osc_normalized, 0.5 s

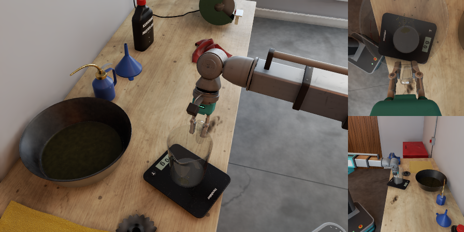R 541 450 156, -23 30 -93, 80 60 0, 20. Camera 101 787 792, 59 -35 -72, -50 -87 1

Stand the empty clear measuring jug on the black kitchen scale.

[0.000, 0.001, -0.096, 0.001, 0.003, 0.000, 1.00]
